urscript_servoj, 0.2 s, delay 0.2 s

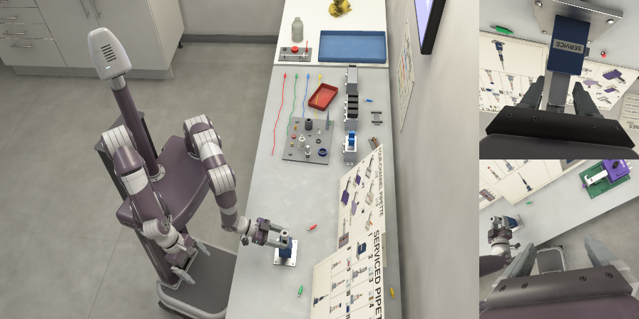R joints 39 -14 11 141 40 28 110, 308 -303 364, 43 4 -90, -2 -100 -5, 94. L joints -45 65 19 104 58 -70 7, 473 25 118, 89 24 -40, -26 96 -1, 56. Torso joints 789. Base. Camera 842 -804 1707, -34 55 -76, 90 42 -10
servoj([0.6762, -0.2476, 0.1997, 2.4666, 0.6942, 0.4875, 1.9112]) # right
rq_move(0) # right
servoj([-0.7884, 1.1407, 0.3235, 1.8082, 1.0072, -1.2280, 0.1275]) # left
rq_move(103) # left
set_torso([0.789])
set_base([0.000, 0.000, 0.0000])

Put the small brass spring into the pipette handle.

servoj([0.6768, -0.2486, 0.1999, 2.4675, 0.6948, 0.4876, 1.9101]) # right
servoj([-0.7874, 1.0555, 0.3245, 1.8759, 1.0113, -1.2196, 0.1128]) # left
set_base([0.000, 0.000, 0.0001])
